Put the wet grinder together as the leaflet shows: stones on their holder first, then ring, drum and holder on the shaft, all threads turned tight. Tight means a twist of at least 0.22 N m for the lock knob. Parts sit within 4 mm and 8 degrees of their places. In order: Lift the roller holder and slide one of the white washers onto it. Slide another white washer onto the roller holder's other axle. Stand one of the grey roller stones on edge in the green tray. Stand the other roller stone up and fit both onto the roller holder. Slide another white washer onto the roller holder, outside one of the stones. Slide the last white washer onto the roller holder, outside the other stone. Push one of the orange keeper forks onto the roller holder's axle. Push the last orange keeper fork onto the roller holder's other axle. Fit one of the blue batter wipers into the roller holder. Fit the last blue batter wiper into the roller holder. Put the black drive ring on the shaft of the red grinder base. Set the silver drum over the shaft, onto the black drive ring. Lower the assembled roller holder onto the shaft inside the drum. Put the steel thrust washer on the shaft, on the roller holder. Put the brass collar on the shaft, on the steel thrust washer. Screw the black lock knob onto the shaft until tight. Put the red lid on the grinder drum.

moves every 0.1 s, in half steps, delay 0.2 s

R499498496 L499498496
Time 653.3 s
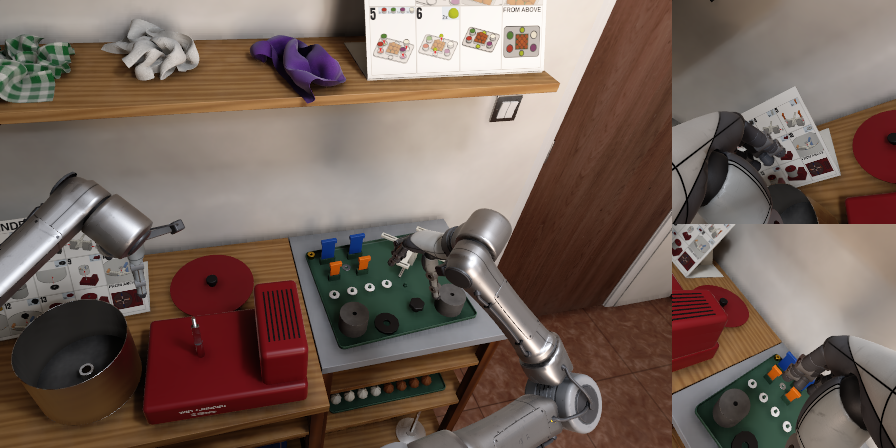C542 R559687419500600500440500580104t509490633i525612635m507613635r489613631e622696355 L416677407500600500560500420104t509510633i525388635m506387635r489387631e384639314

hold
Re500498498 Le501500504
R500498498e501496496 Le501496504
Re501494494 L501500496e499492504
Re500492492 Le497490505
R499500496e501490488 L499500498e497486505
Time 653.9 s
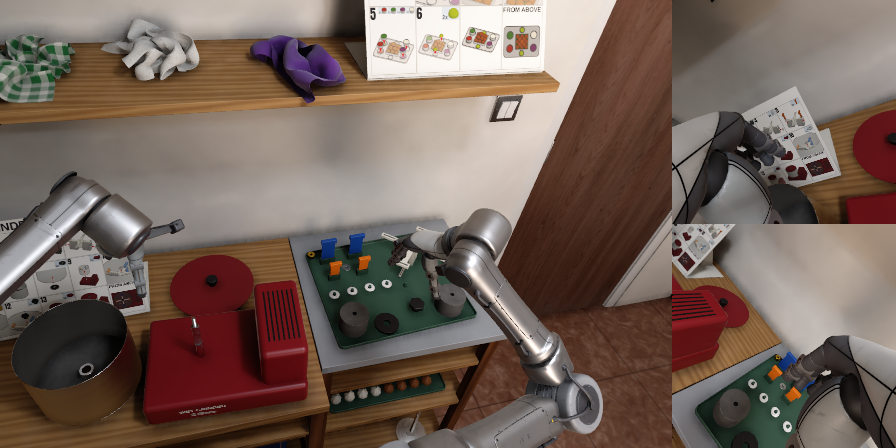C542 R559687419500600500440500580104t509490633i525612635m507613635r489613631e622695354 L417677407500600500560500420104t509510633i525388635m506387635r489387631e383638314

Re502488486 Le497486505
Re502486486 Le497484505
Re500486485 Le497482505
Re500486485 Le497482505
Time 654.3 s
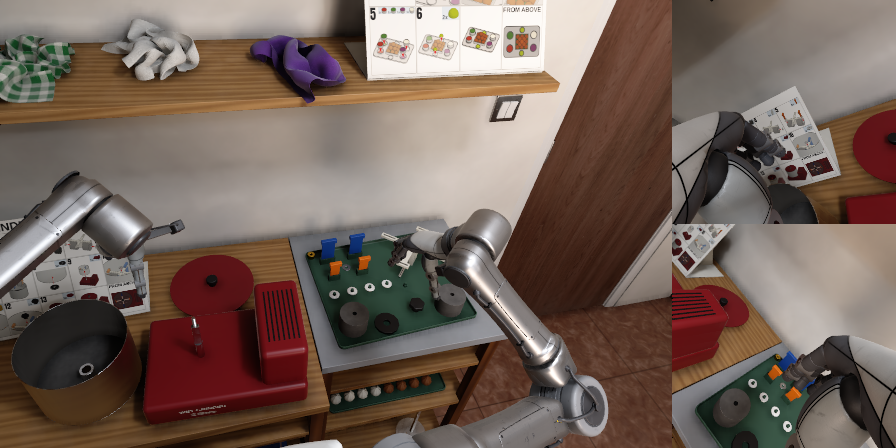C542 R559688419500600500440500580104t509490633i525612635m507613635r489613631e622692351 L416678407500600500560500420104t509510633i525388635m506387635r489387631e382634314

Re500486485 Le497484505
Re500484485 Le497484505
Re500484485 Le497482505
Re498484485 Le499482506
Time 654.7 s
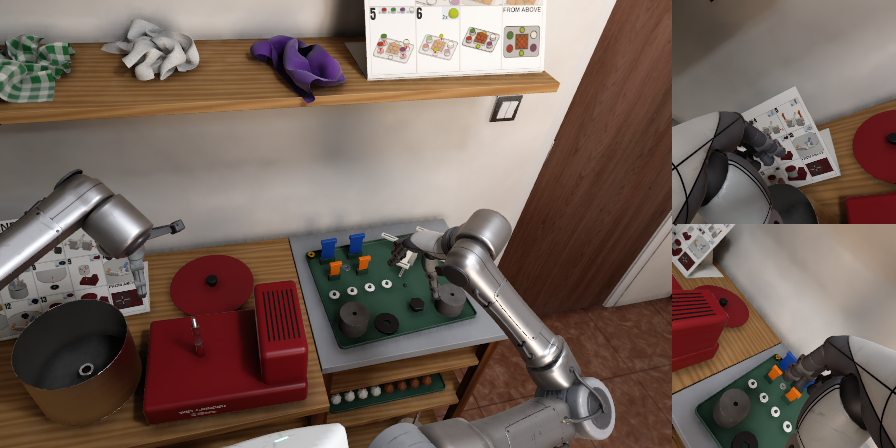C542 R559688419500600500440500580104t509490633i525612635m507613635r489613631e622689347 L416678407500600500560500420104t509510633i525388635m506387635r489387631e380630315

Re498484485 L501496496e499482506
R501496496e497484489 Le499486506
Re498488491 Le501490504
R499496498e499490496 Le501494504
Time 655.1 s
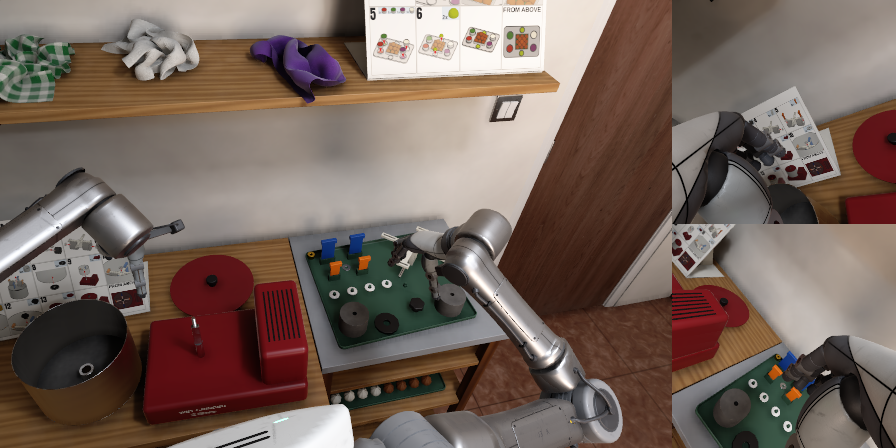C542 R559687419500600500440500580104t509490633i525612635m507613635r489613631e622686344 L416677407500600500560500420104t509510633i525388635m506387635r489387631e379626315

R499496498e498492500
hold
hold
hold
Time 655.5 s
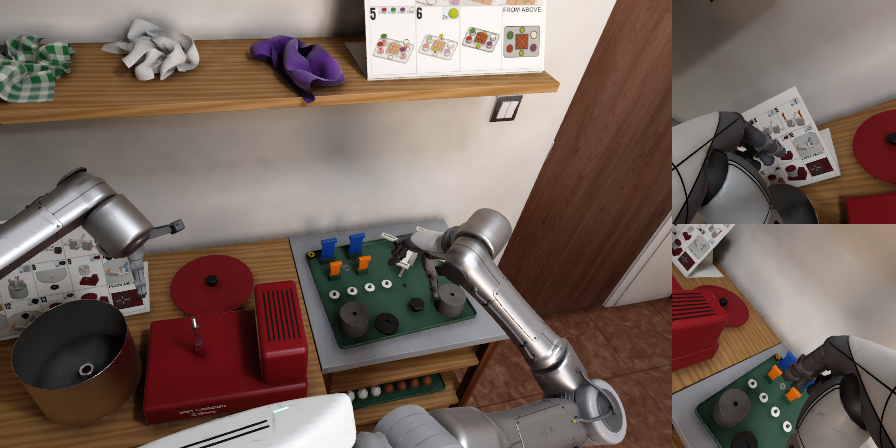C542 R559687419500600500440500580104t509490633i525612635m507613635r489613631e622685343 L416678407500600500560500420104t509510633i525388635m506387635r489387631e379625316

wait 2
L505500497501498494500
L516508496504496483500e494512499
L526516494506490469500e489516495
L539520493508484453500e482522489
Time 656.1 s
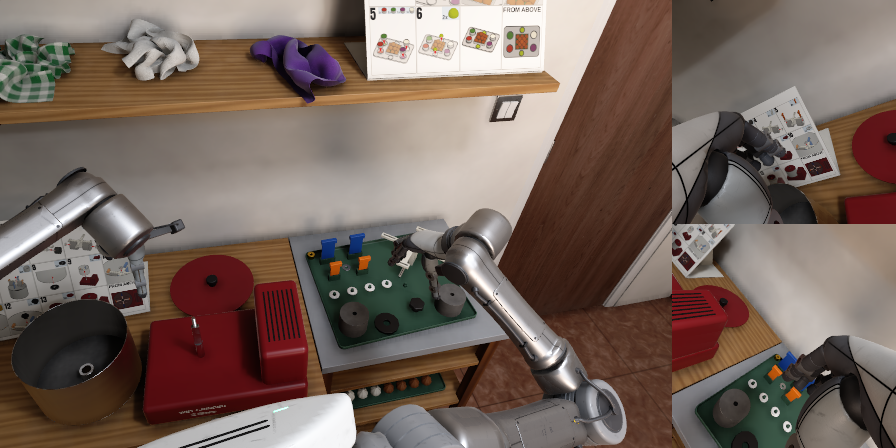C542 R559687419500600500440500580104t509490633i525612635m507613635r489613631e622685343 L418678407503600500561498420104t509510633i525388635m506387635r489387631e378626315

L551520494508476436500e477532486
L559512494508468420500e470542480
L561498495506458404500e465550475
L557482496501448391500e462560470
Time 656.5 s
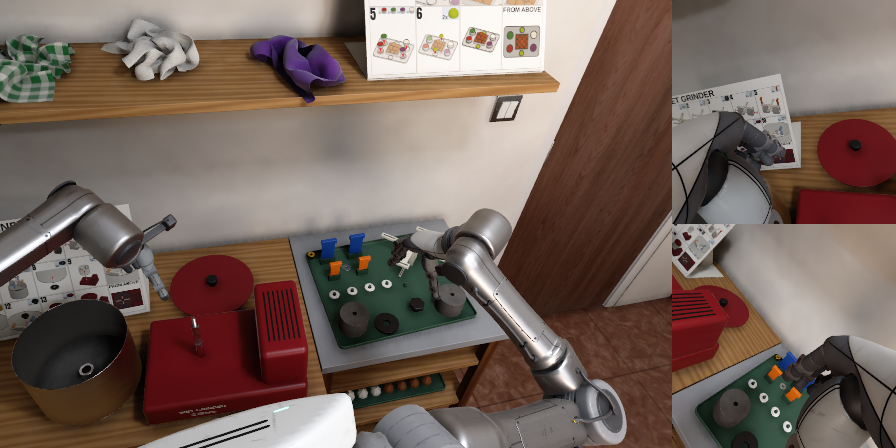C542 R559687419500600500440500580104t509490633i525612635m507613635r489613631e622685343 L431682407547588511567473431104t509510633i525388635m506387635r489387631e373631312

L541464500493438381500e460564463
L515450506486430370500e458570456
L482440514478424360500e459572450
L444442519469420354500e461576443
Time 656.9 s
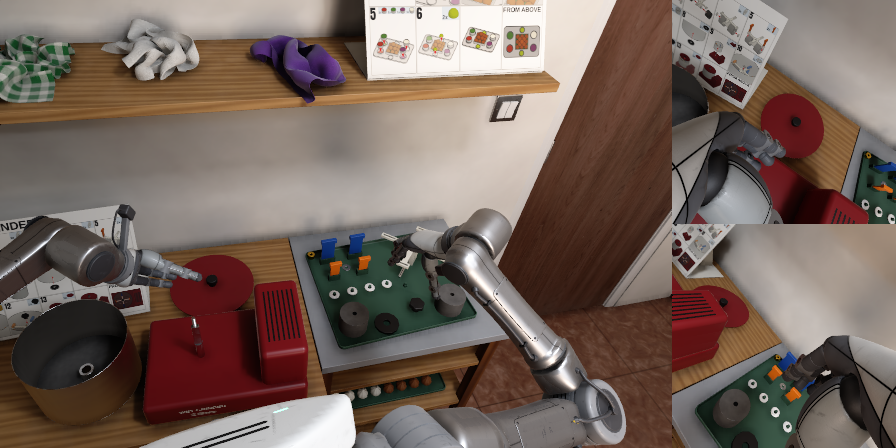C542 R559687419500600500440500580104t509490633i525612635m507613635r489613631e622684343 L442675409585537536551426457104t509510633i525388635m506387635r489387631e365643304

L402452520462416350500e464576439
L367472518458416351500e468570438
L342502511458418351500e473572435
L328530502461420354500
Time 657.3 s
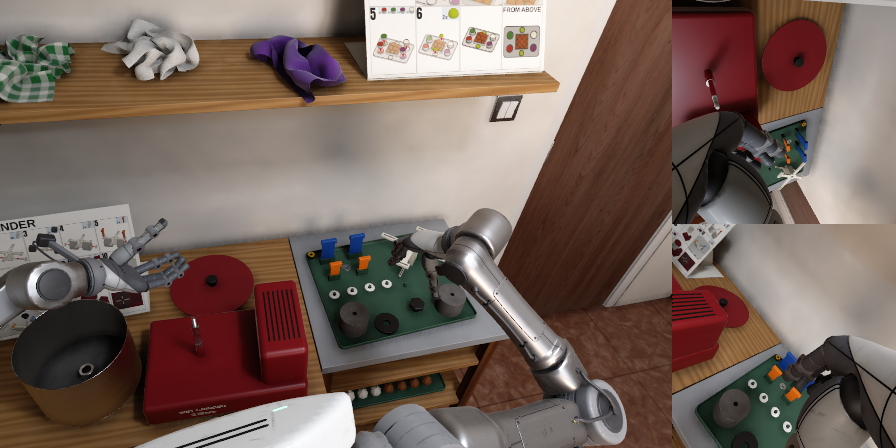C542 R559687419500600500440500580104t509490633i525612635m507613635r489613631e622685343 L426662415549473583468406488104t509510633i525388635m506387635r489387631e357656291

L322560485461422360500
L330582469467424370500
L346596455471428381500
L365602447475432395500e493542449
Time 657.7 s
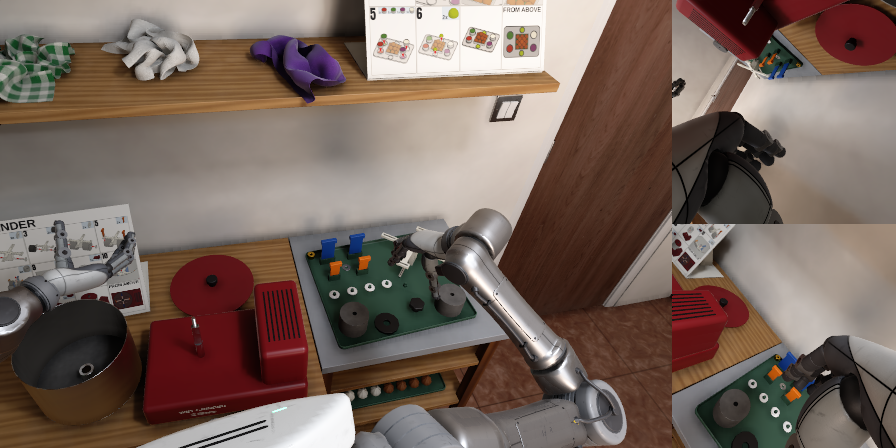C542 R559687419500600500440500580104t509490633i525612635m507613635r489613631e622685343 L382674415463500593409482463104t509510633i525388635m506387635r489387631e352668277

L387598442482438411500e495534455
L412590442485446428500
L433574448488456443500
L455554460491466461500
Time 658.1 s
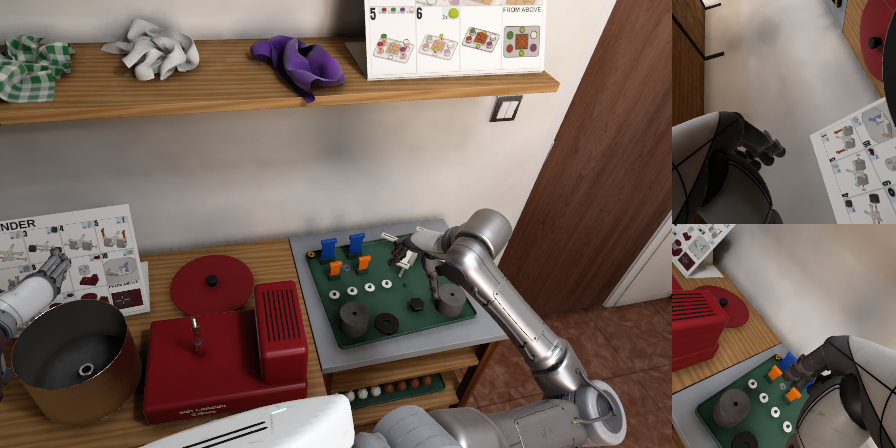C542 R559687419500600500440500580104t509490633i525612635m507613635r489613631e622685343 L356697403442547567438528427104t509510633i525388635m506387635r489387631e351675266

L474532473496478476500e499504489
L489512487e499496498
L497500495499498498500e500498502
Le501500504
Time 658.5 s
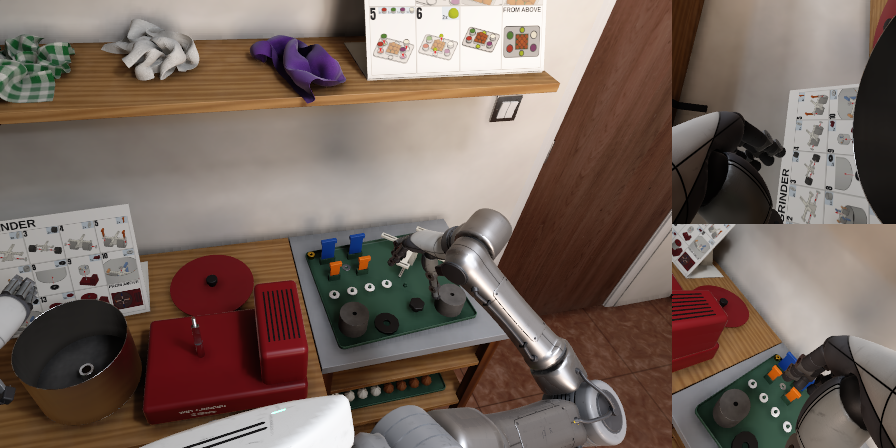C542 R559687419500600500440500580104t509490633i525612635m507613635r489613631e622685343 L350706397443561555458536417104t509510633i525388635m506387635r489387631e350677263

hold
L499498496
hold
L499498496
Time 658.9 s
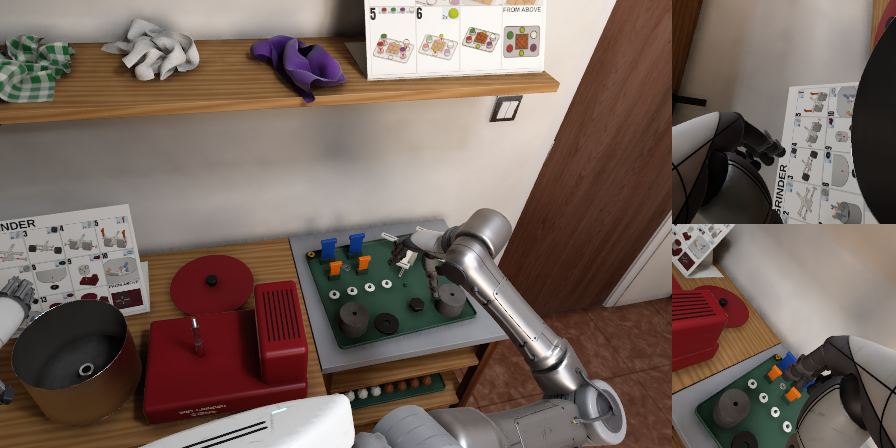C542 R559687419500600500440500580104t509490633i525612635m507613635r489613631e622685343 L350706397444562554458535416104t509510633i525388635m506387635r489387631e350677263

L500498494
L500498494
hold
hold
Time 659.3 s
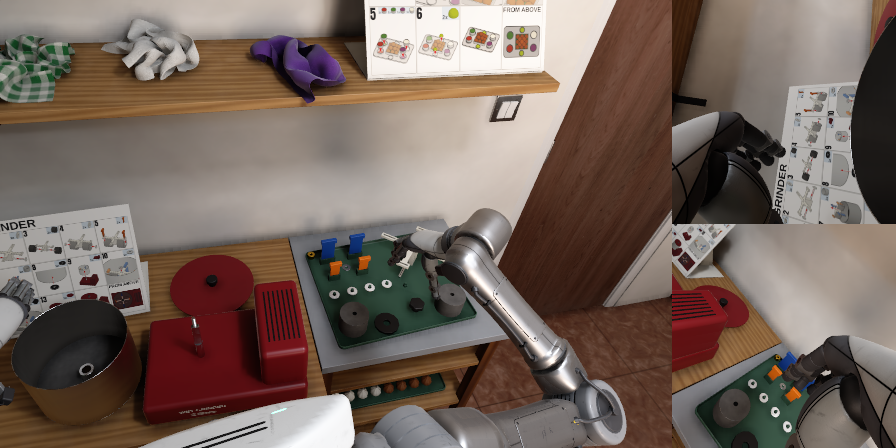C542 R559687419500600500440500580104t509490633i525612635m507613635r489613631e622685343 L350706396444562554458535416104t509510633i525388635m506387635r489387631e350677262

hold
B500497500
B499492501
B498487502
B497482502
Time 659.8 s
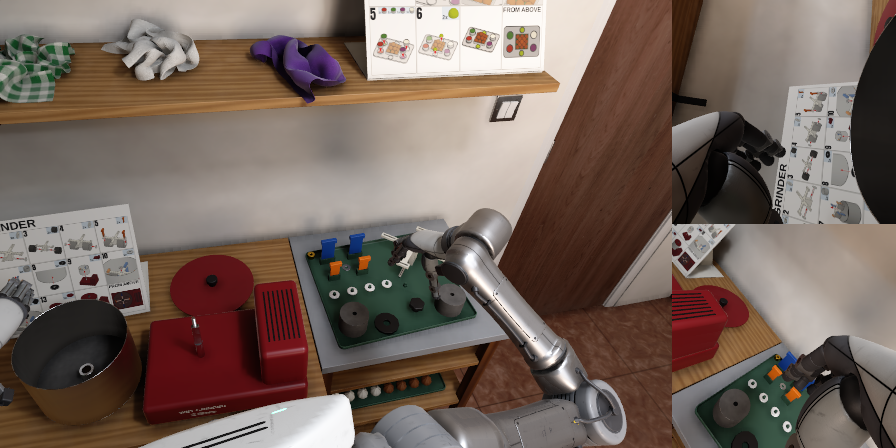C542 R559687419501600500440500580104t509490633i525612635m507613635r489613631e623685344 L350706397444562554458535416104t509510633i525388635m506387635r489387631e351677263

B496477503
B495472504
B495468504
B495463505
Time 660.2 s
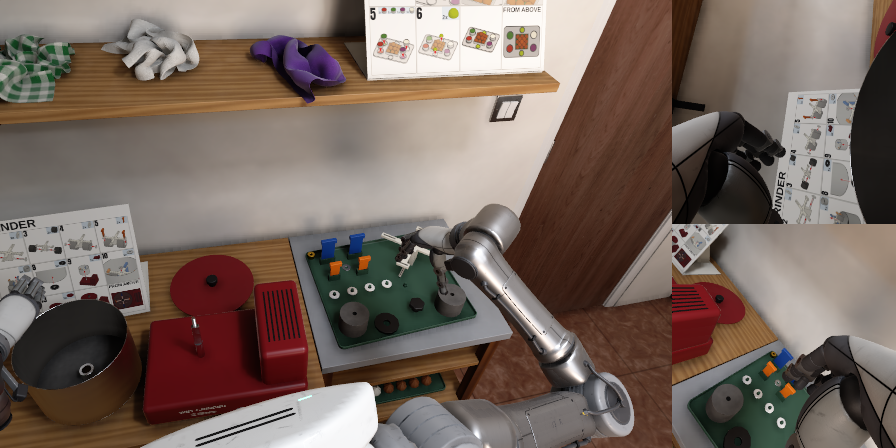C542 R567687424501600500439500580104t509490633i525612635m507613635r489613631e631685349 L358706400443562554459535416104t509510633i525388635m506387635r489387631e360677266

B494459505
B493455506
B492451506
B492447507
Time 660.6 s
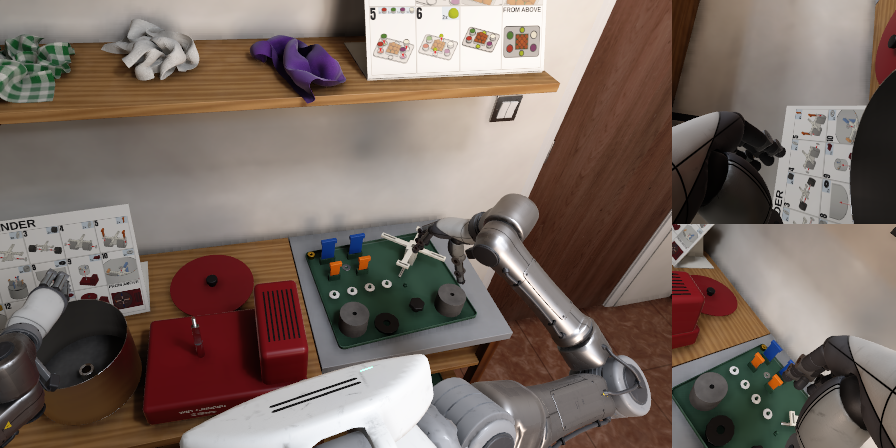C542 R580687434501600500438500579104t509490633i525612635m507613635r489613631e645685360 L371706406442562553460535415104t509510633i525388635m506387635r489387631e375677272

B491443507
B491440508
B491438508
B490435508
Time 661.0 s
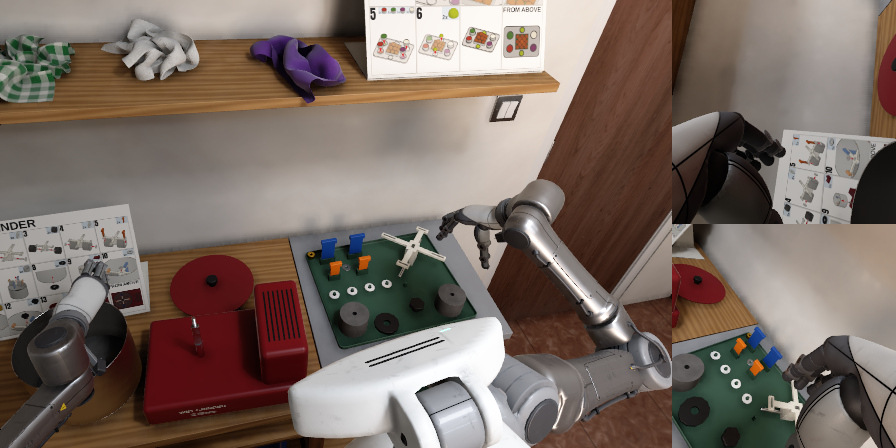C542 R597687447500600500436500577104t509490633i525612635m507613635r489613631e664685374 L390706414441562552462535415104t509510633i525388635m506387635r489387631e396677281

B490433508
B490432509
B490431509
B489429509
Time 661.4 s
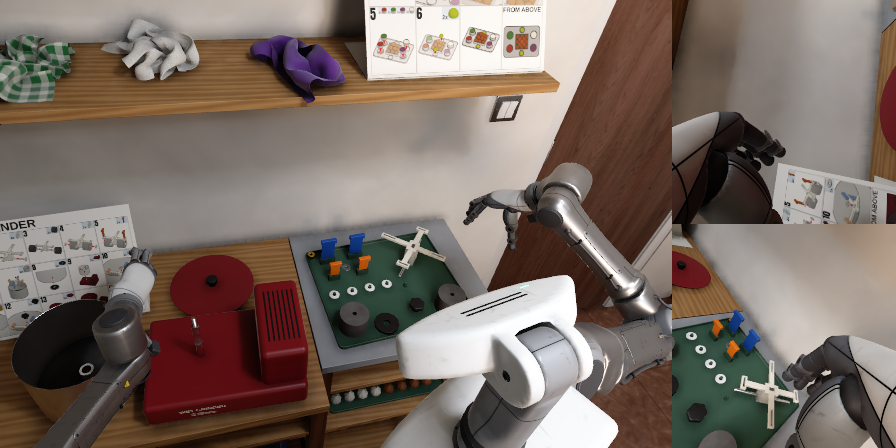C542 R615687461500600500435500576104t509490633i525612635m507613635r489613631e686685392 L408706424440562551464535414104t509510633i525388635m506387635r489387631e421677292

B489429509
B489429509
B489429509
B490430509
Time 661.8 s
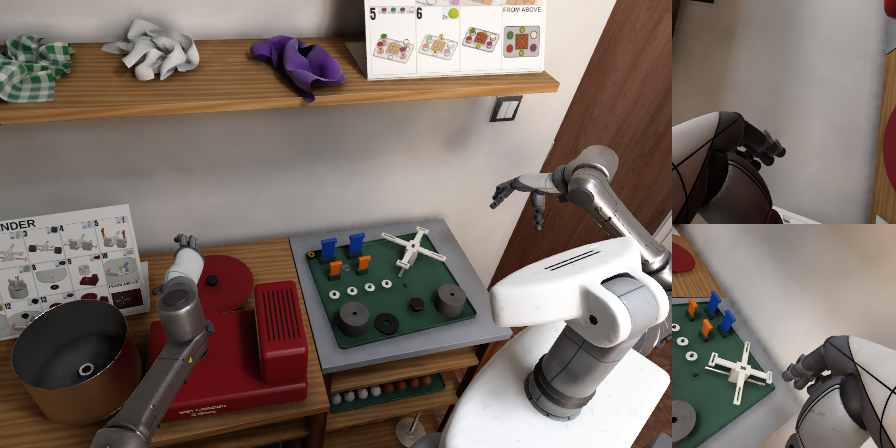C542 R640687481500600500433500574104t509490633i525612635m507613635r489613631e710685412 L434706438438562549466535413104t509510633i525388635m506387635r489387631e448677304

B490431509
B490432509
B490434509
B490436508
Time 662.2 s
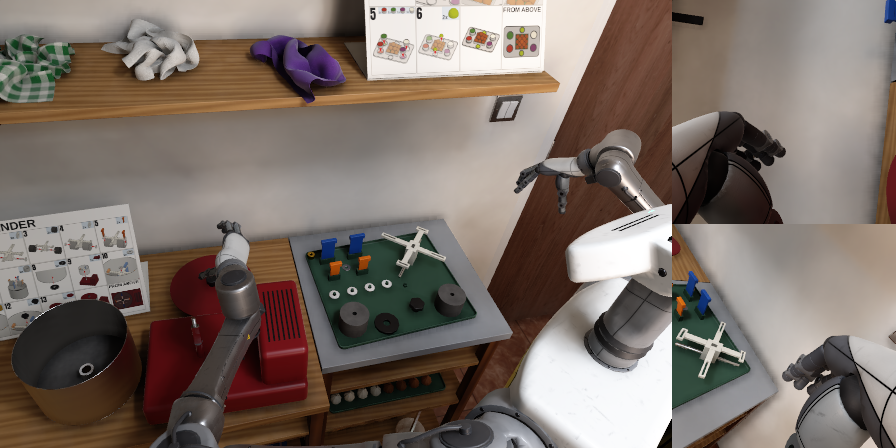C542 R658687497500600500431500572104t509490633i525612635m507613635r489613631e732685432 L453706449437562547468535412104t509510633i525388635m506387635r489387631e473677317

B491439507
B491442507
B492444507
B492447507
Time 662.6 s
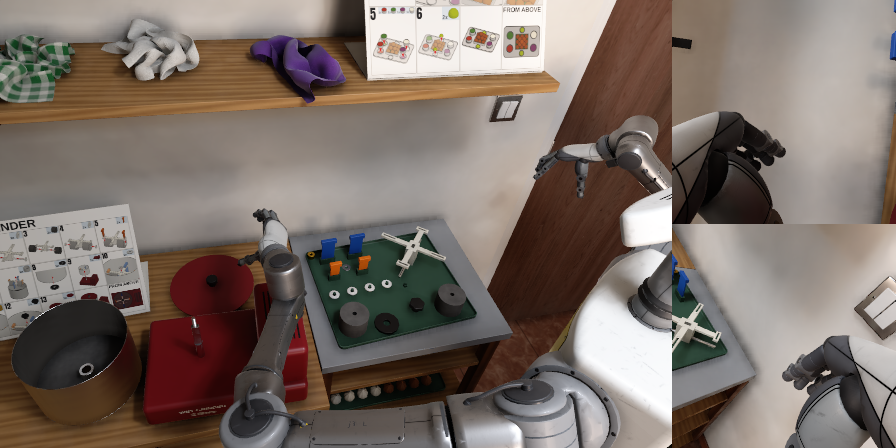C542 R678687516500600500429500570104t509490633i525612635m507613635r489613631e752685450 L475706462436562545471535411104t509510633i525388635m506387635r489387631e495677330

B492451507
B493456506
B494460505
B495464504
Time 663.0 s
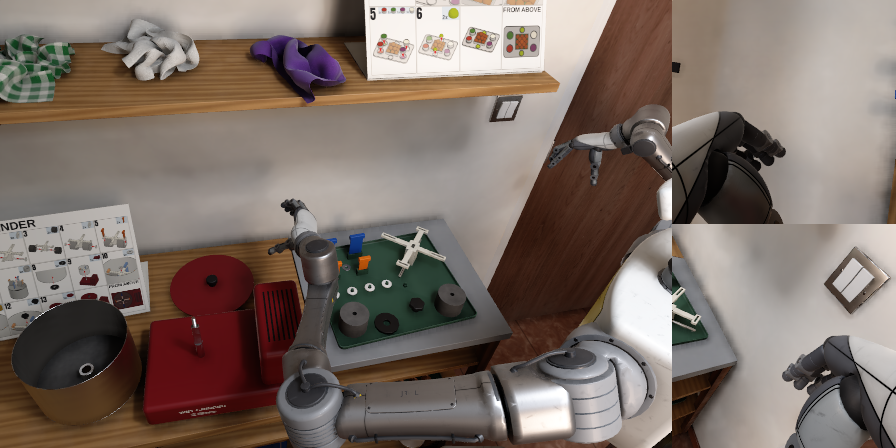C542 R692687529500600500428500569104t509490633i525612635m507613635r489613631e767684465 L490706472435562544473535410104t509510633i525388635m506387635r489387631e513677339

B495469504
B496474504
B496478503
B497483502
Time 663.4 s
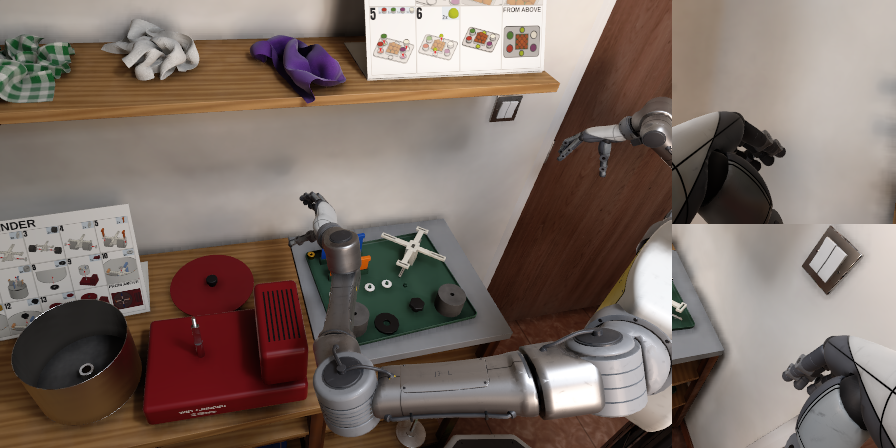C542 R700687538500600500427500568104t509490633i525612635m507613635r489613631e777684475 L499706478435562543474535410104t509510633i525388635m506387635r489387631e524677346

B498488501
L499498496 B499494501
hold
hold
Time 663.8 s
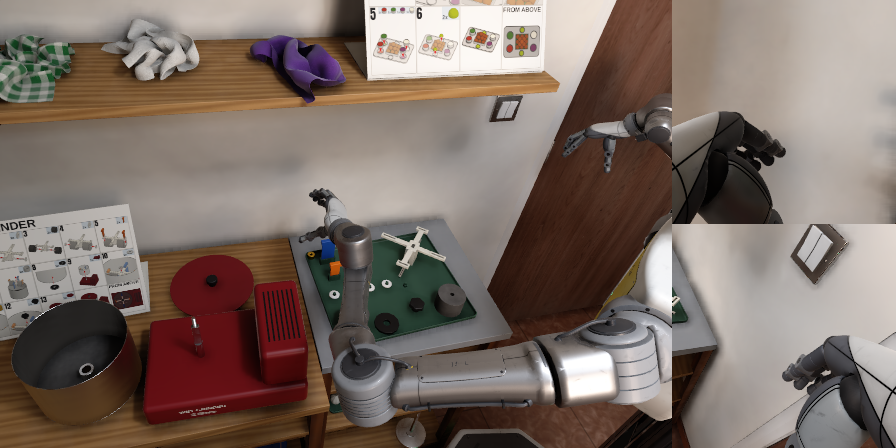C542 R705687542500600500426500568104t509490633i525612635m507613635r489613631e781684479 L504706481434562543474535410104t509510633i525388635m506387635r489387631e529677349

hold
hold
hold
Lm500501500
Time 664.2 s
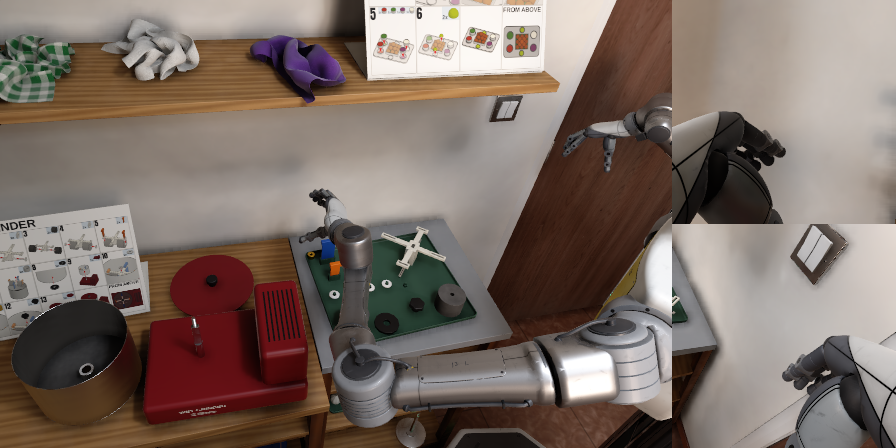C542 R704687541500600500426500568104t509490633i525612635m507613635r489613631e781685479 L503706480434562543474535410104t509510633i525388635m506387635r489387631e529677349

L499498496i498500500m499513501r500507501
Li495500500m499546486r499535497
Li493500500m499557464r500565471
Li494500499m501547451r500558448
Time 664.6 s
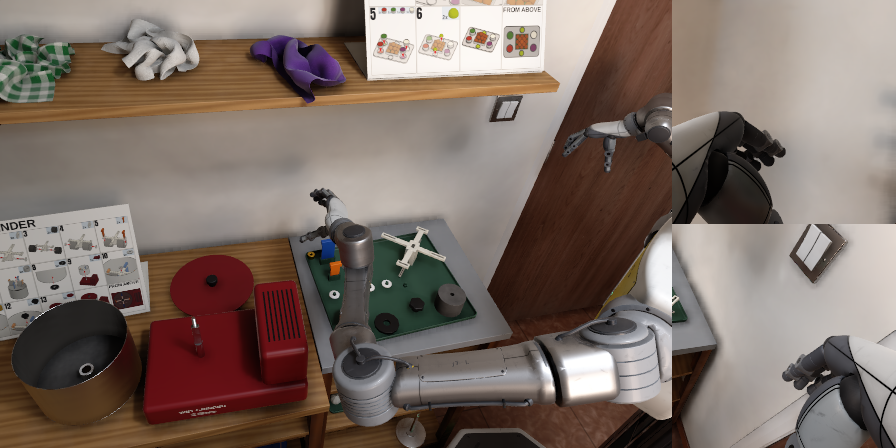C542 R705687542500600500426500568104t509490633i525612635m507613635r489613631e781685479 L503706480434562543474535410097t509510633i523388635m506406634r488399632e529677349

Lm501521463r503531446
Lm501506484
Lm501502492r500500490
Lm500500495r500500497
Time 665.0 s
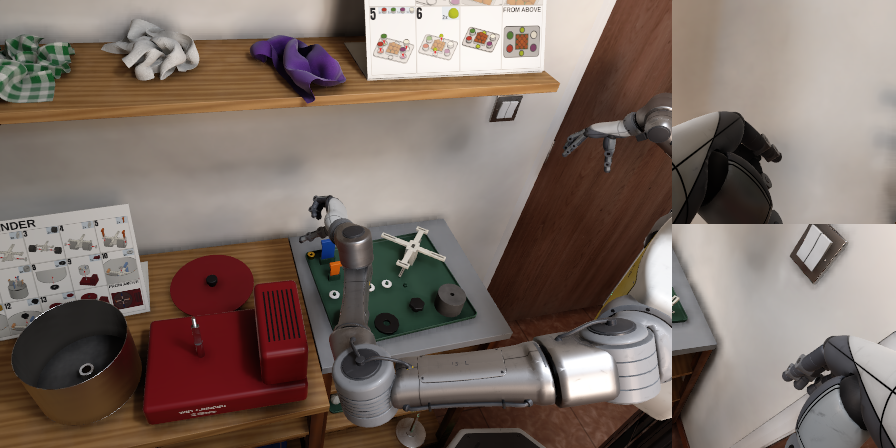C542 R705687542500600500426500568104t509490633i525612635m507613635r489613631e781685479 L503706480434562543474535410072t509510633i517392636m506452586r489457578e529677349

Rm500499500 Lm500500496
Ri498500500m499487501r500493501
Ri495500500m498454486r499465497
Ri493500499m499443464r500435471
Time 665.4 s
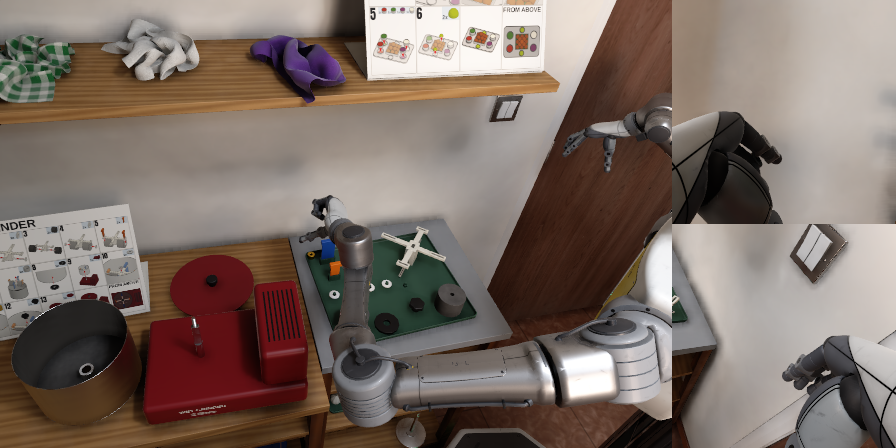C542 R705687542500600500426500568104t509490633i524612635m506610636r489612632e781685479 L503706480434562543474535410071t509510633i517392636m507453581r489456572e529677349

Ri494500499m501453451r500442448
Rm502479463r503469446
Rm501494483r501495472
Rm501498492r501499492
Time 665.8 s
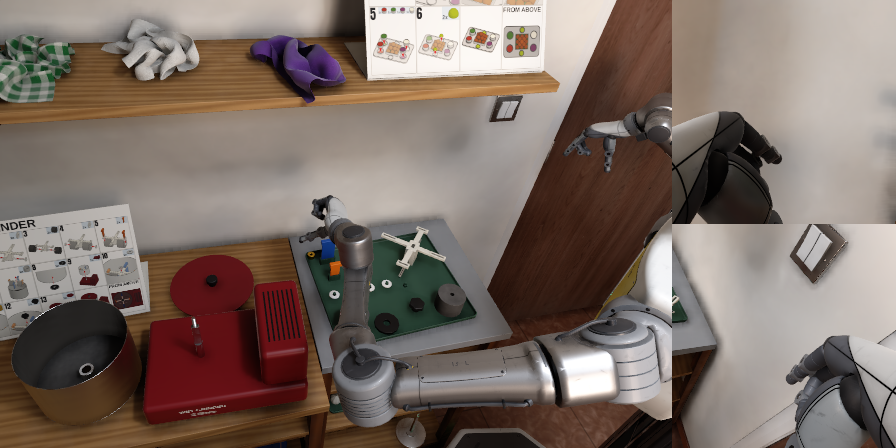C542 R705687542500600500426500568075t509490633i518612634m506550594r489545592e781685479 L503706480434562543474535410071t509510633i517392636m507453581r489456572e529677349

Rm500500495r500500496
R499496496t501504501i500492502 L503498497500500498500t501496501i499500500
R493494494t501508501i499489502 L505500495500498494500t501492501i499503500
R482496491t502510500i500487501 L512500493497496489500t502490501i500506500
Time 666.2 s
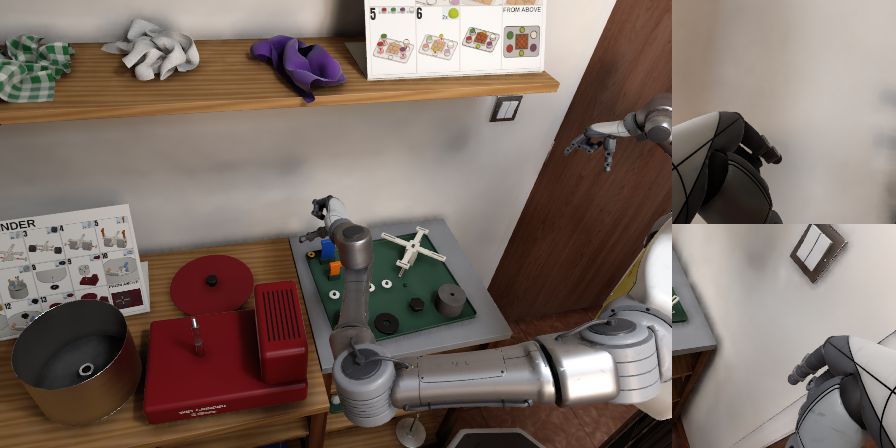C542 R705687542500600500426500568073t509490633i517612634m507547581r489543573e781685479 L503706480435562543474535410071t509510633i517392636m507453581r489456572e529676349

R460502486t502510500i500488500 L524504488495494480500t502489500i500509500
R437508482t502510500i500490500 L537510483495492472500t501491500i500509500
R415518476500502500500t502510500i500490500 L546518481494492466500t502491500i500510500
R404530471500504500500t502510500i500495500 L552522480495494464500t502491500i500509500
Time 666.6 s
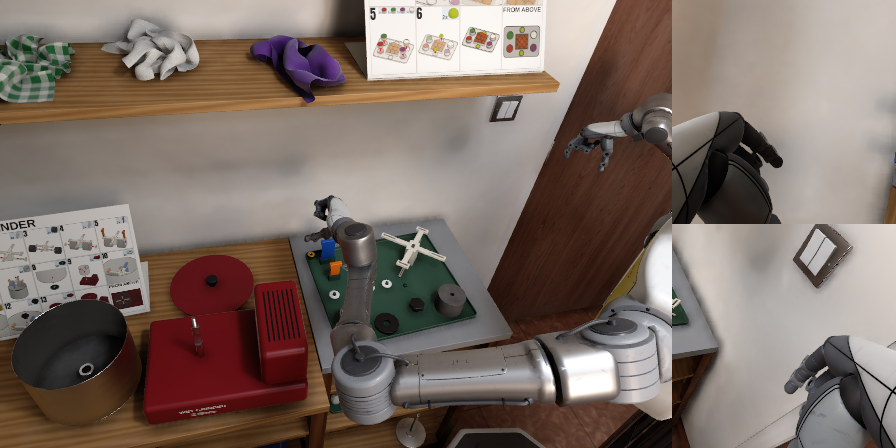C542 R696688540501600500426500568051t511504634i517594636m507547580r489544572e779683483 L509708478443572538483536408052t511496634i516402636m507453581r489456572e528673348

R400536470502506500500t501504500i500496500 L556526483495494464500t502490500i500509500
R402538471501506502500t501504500 L558532484492494465500t502491500i500509500
R404540471501508502500t500503500i500495500r500500499e447504555 L559536486492494465500t502491500i500509499
R410540473501508502500t500499500i499500500e439514553 L558538490494494467500t500494499i501507499m500500499r500500499
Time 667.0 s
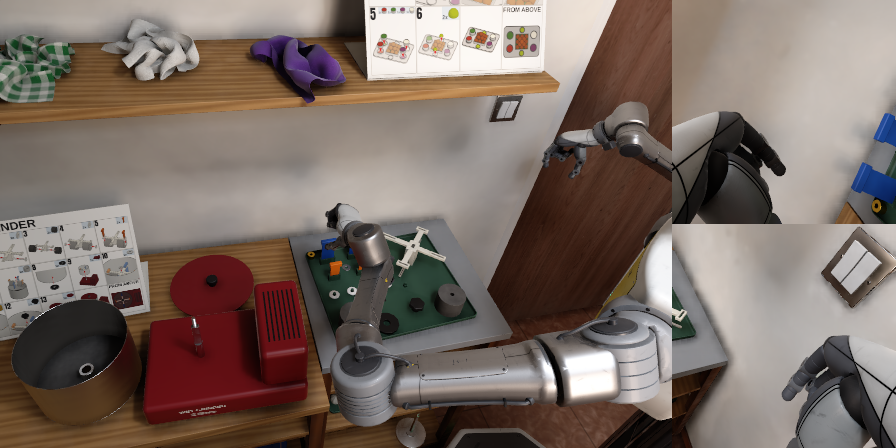C542 R675696534501600500429501570040t512512634i516588636m507547580r489544572e771680493 L521714475462587533497534406035t513485634i516414636m507453581r489456572e528673347

R414538474501506502500t500501500i500501500e431520551 L557544494494494467500t499504500i500501500
R416536474500506502500e426528547 L557548496491494469500t500503500i500501500
R414538474500508502500r500500501e415542542 L554552497489494470500t500499500
R411540475501508502500e404554535 L553554503489494472500t501495500m500500501
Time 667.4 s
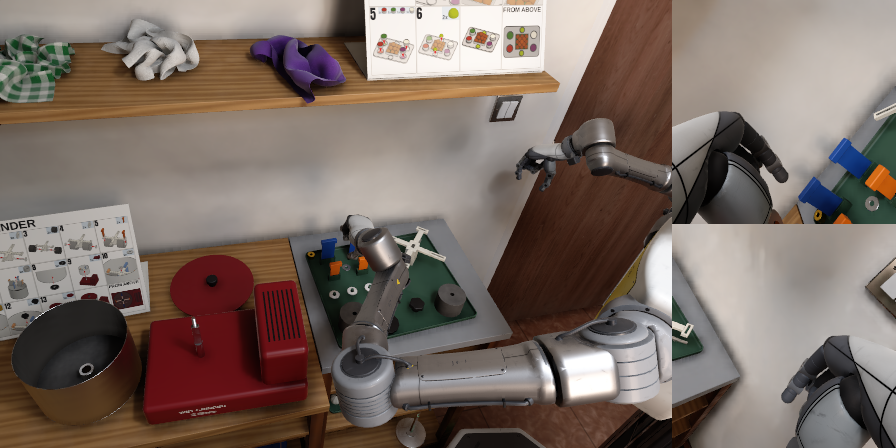C542 R659703530501600500432501574038t512513634i516587636m507547580r489544571e757683504 L533723474480594528508530405030t513482634i517419635m507453580r489456571e529677349

R406544474501508502500 L550558507490494473500t500493499i500507499m500501500
R402548471500508502500 L547560508490494475500t501479496i502522495m500500498r500500498e512526534
R398550470500508500500 L543564511488492476500t500499500i500499500m500500501r500500501e513524538
R396550469502508500500 L540566514487492478500t499504501m500500501r500500501
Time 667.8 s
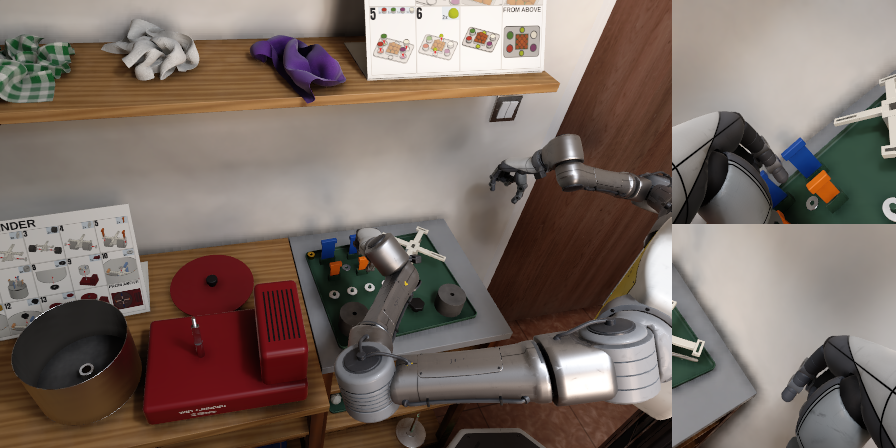C542 R637714524501600500438500579038t513514634i516588636m507547580r489544572e735695510 L546737475501598518518518403017t515474633i517428634m507453579r489456570e531683354

R396550469501508502500 L535566517489492479500
R398554470500508502500 L529566516491492479500i499496501
R398556470500508502500 L521558514492492482500
R398556470501506502500 L514546510493494486500
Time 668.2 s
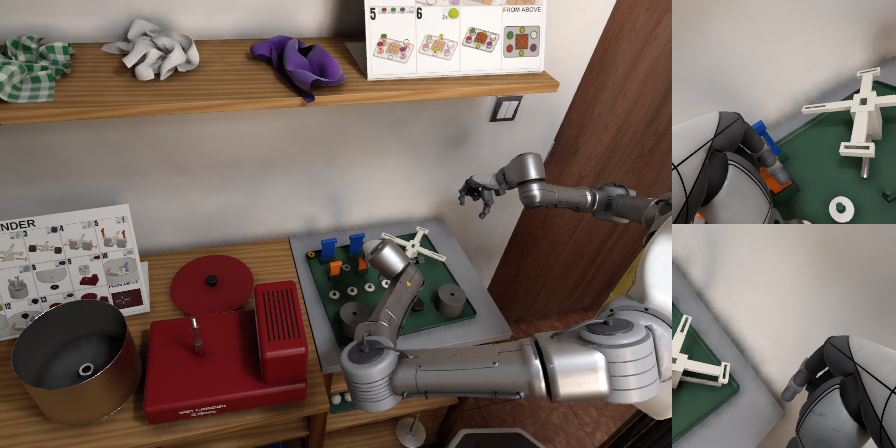C542 R614726518501600500443501582038t513514634i516588636m507547580r489544572e711707510 L554752478517598510526505404025t514478634i517420635m507453580r489456571e535690362

R400558470501504502500 L507528504496496491500
R408560472501504502500 L504512501499496496500
R421558478e430516474 L502502499500498498500
R437552482
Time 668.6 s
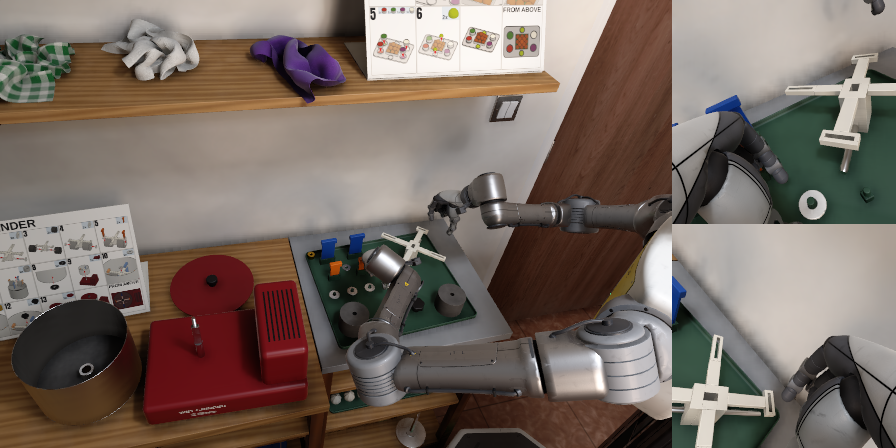C542 R592739513501600500446500584037t513514634i516588636m507547580r489544572e690714503 L556760480524597507530500405025t514478634i516420636m507453580r489456571e538693365

R461538490500500502500
R483522496
R496510499
hold
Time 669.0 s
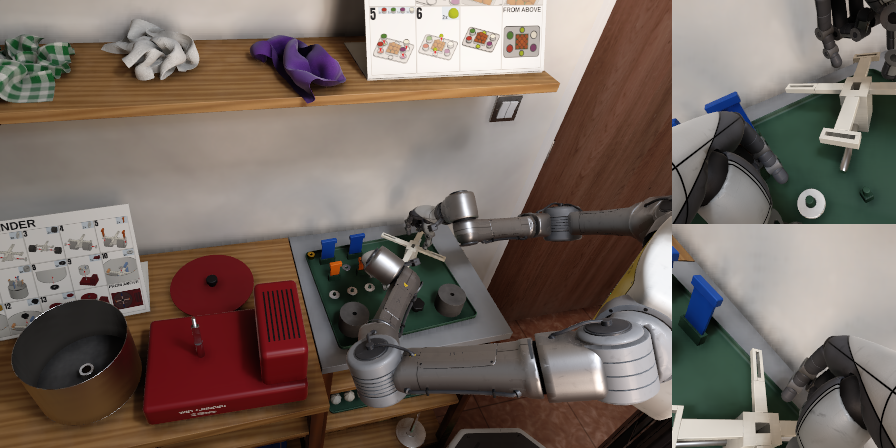C542 R582747510501600500447500585037t513514634i516588636m507547580r489544572e682716500 L556760480525597508530500405025t514478634i516420636m507453580r489456571e538693365

hold
hold
hold
R502498499
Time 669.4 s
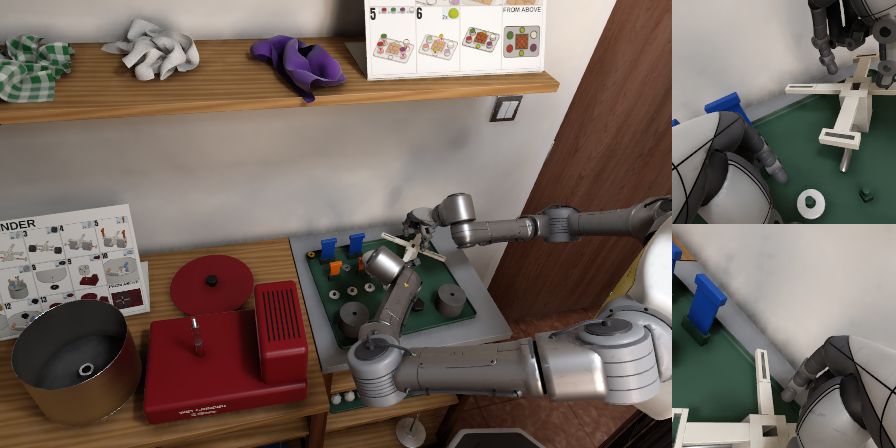C542 R582748510500600500447500585037t513514634i516588636m507547580r489544572e682716500 L556760480525597508530500405025t514478634i516420636m507453580r489456571e538693365

L504498501
R504496499 L503498503
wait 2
R500498498
hold
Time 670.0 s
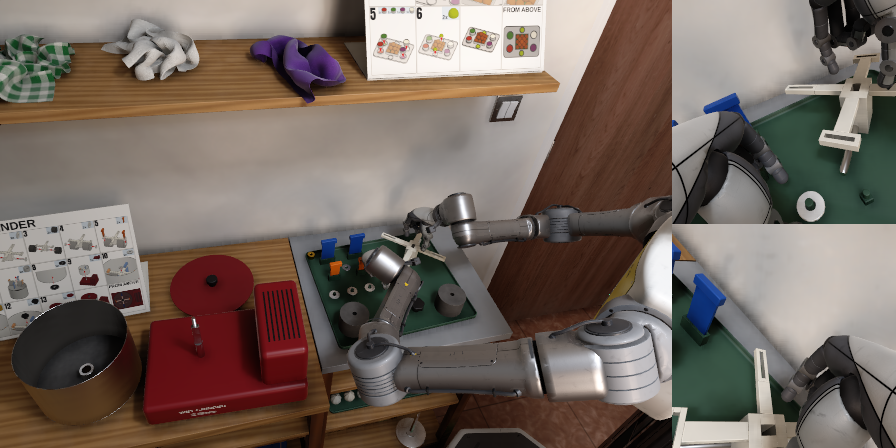C542 R582748510500600500447500585037t513514634i516588636m507547580r489544572e683716500 L557760480525597508530500405025t514478634i516420636m507453580r489456571e538693366

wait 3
R500500498i500498500 L504502499
R499504496t501503500i500495500 L508506500
R499510496 L515514500
R499516498i500495500 L516518500
R499522498t501502500i500495500 L516518500502500500500
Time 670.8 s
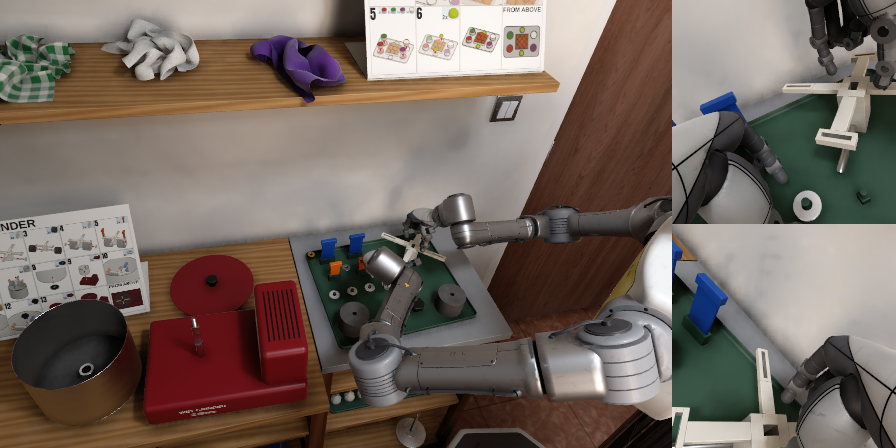C542 R582749510500600500447500585034t513516634i516584636m507547580r489544572e682716499 L558761481525597508530500405025t514478634i516420636m507453580r489456571e539695366

R500524498t501502500i500494500 L515516500t500497500i500503500
R501520496t501503500i500494499 L511510499t501494500i500506500
R501512496t501504500i500500499 Li500506500
Ri500502500 Lt501496500i500506500
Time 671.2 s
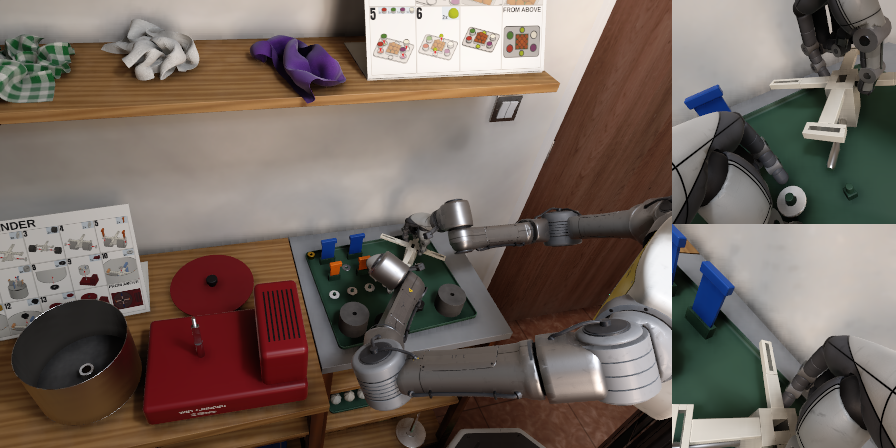C542 R582754509500600500447500585028t513518634i516579636m507547580r489544572e683718498 L561765481525597508530500405021t514475634i516422636m507453580r489456571e541698366

R502500499t501504500 Lt501496500i500506500
Rt501504500 Lt501496500i500506500
Li500502499
Rt501509499i501490498m500500499r500500499 Lt500496499i501507498
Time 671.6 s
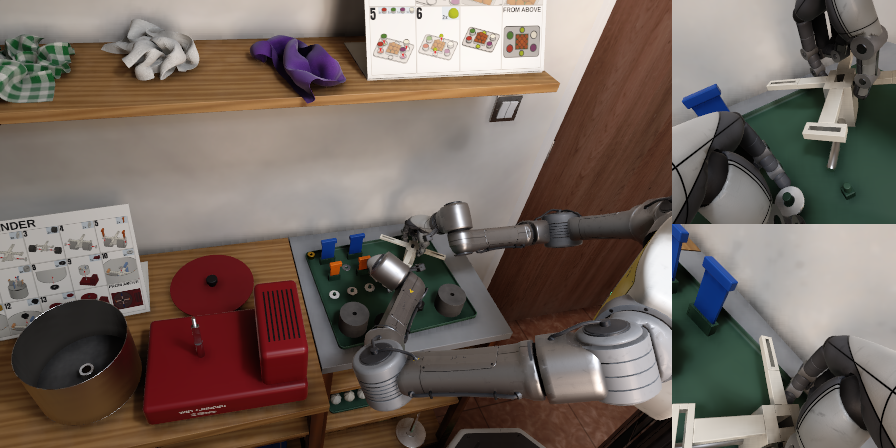C542 R582755509500600500447500585025t514522634i516581636m507547580r489544572e683718497 L561765481525597508530501405014t515471634i516428636m507453580r489456571e541698366

Rt502525493i503473492m500500497r500500497 Lt501488497i502514496m500500497r500500497
Rt504540485i505459484m500500496 Lt502481494i503521493
Rt505542482i506459482r500500497 Lt502481494m500500496r500500497
Rt504541483i505460483m500500497r500500497 L502498499t502481494i503520493m500500497r500500497
